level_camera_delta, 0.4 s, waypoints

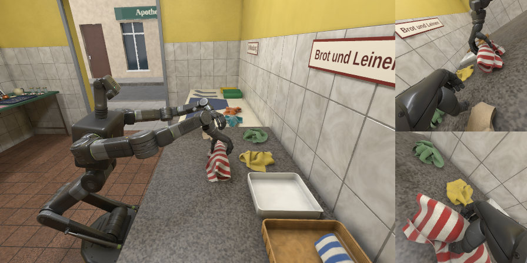R 113 519 895, 0 100 1, 100 0 10, 63, tips 15 -2 124, 21 78 125, 4 74 126, -13 70 122, -28 71 110. L 121 514 1177, 23 88 -41, -44 47 76, 32, tips 15 -23 124, 21 -70 125, 4 -70 125, -12 -71 122, -28 -73 109. Base. Camera 604, -1 41 91, 100 3 0

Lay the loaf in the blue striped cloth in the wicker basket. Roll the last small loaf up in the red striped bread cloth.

R500471500499499500485t500516501i500493499m500495499r500500500l500500500 L500491500500499500501t500500501i500499499m499500500l500500500 B500500500
